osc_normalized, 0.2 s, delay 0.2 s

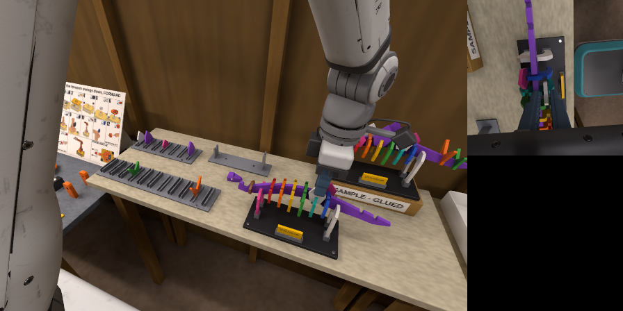R 469 -227 149, 0 1 -100, -100 0 0, 13. Base. Camera 109 -178 471, 74 29 -61, 37 -93 1

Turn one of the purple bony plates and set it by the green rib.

[0.043, 0.108, 0.106, -0.002, -0.004, 0.106, 0.61, 0.000, 0.000, 0.000]
